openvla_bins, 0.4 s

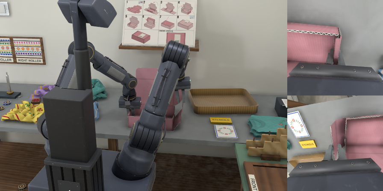R 191 24 1627, 17 87 46, -97 8 22, 16. L -66 117 1712, 4 84 54, -99 -5 15, 9. Base. Camera 801, -1 -92 -39

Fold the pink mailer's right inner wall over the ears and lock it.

190 144 123 134 111 151 37 128 128 128 128 128 128 0 128 128 128
